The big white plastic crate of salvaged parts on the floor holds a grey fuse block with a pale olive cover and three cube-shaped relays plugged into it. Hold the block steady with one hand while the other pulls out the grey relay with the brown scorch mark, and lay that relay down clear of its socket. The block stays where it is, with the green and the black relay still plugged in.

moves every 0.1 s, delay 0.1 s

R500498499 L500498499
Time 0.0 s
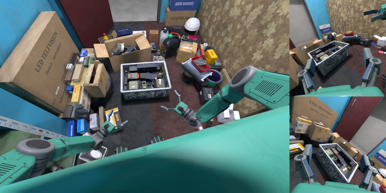C561 R535671342430507571567470568116e595586313 L454689320559507580581498441116e402606253 E485561

B503497498
B511491494
B522482489
B532473484
L502499501 B540466480
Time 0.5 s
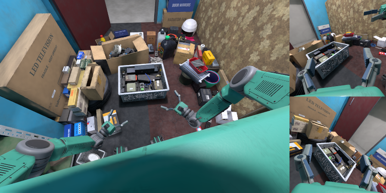C561 R536670343430507571567470568116e598586314 L455690320559507580581498441116e404606254 E485561

B544463478
B546461477
B545463477
B542466478
B534472482
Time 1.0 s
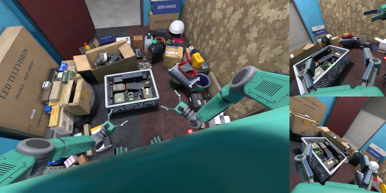C561 R535671342430507571567470568116e594586311 L454689319559507580581498441116e400606249 E485561

B526479487
B515488492
B507496497
B510501501
B522504504
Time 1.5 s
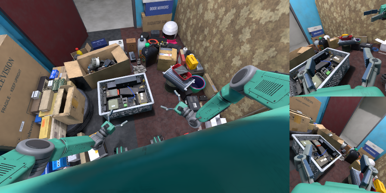C561 R534670342430507571567470568116e594585314 L452689320559507580581498441116e400607253 E485561

B535505505
B545505506
B554506508
B559507509
B562508509
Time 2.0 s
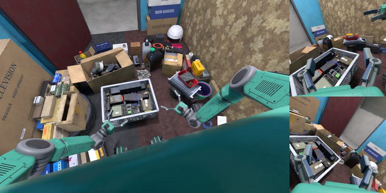C561 R535671342430507571567470568116e596586310 L453689320559507580581498441116e403606250 E485561

B562508509
B558508508
B551507507
R500498499 B542506506
B531504505
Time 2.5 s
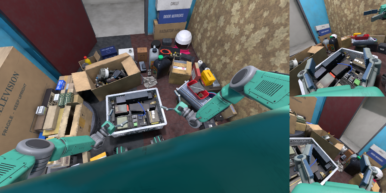C561 R535671342430507571567470568116e596585313 L454689319559507580581498441116e402606252 E485561

B518502503
hold
hold
hold
hold
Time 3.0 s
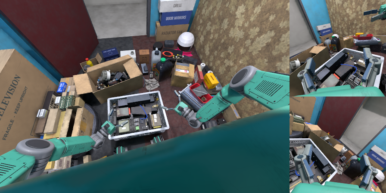C561 R535670342430507571567470568116e596586314 L454689320559507580581498441116e402606253 E485561

hold
hold
R498500499494502502497 L499498499499500501496
R496502499488504503494 L499498499497501503493
R494504499483506504500 L499498498495502504500
